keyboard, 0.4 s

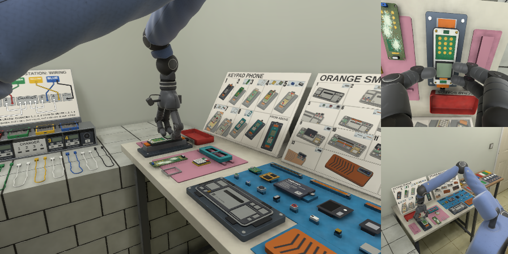R -84 258 875, -1 100 2, -50 -2 87, 30, tips 0 -28 158, 15 25 160, -15 25 160. Base. Camera 303, -1 25 97, 100 3 0

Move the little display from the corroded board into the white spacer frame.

> r1 z5 thumb 0 -6 1 index 0 6 1 middle 0 4 1
